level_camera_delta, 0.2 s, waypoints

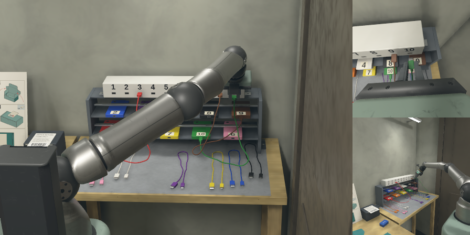R 174 742 1860, 6 79 61, 100 -1 -9, 15. Camera 978, -1 40 91, 100 3 0

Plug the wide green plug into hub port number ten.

R500500503500500496493
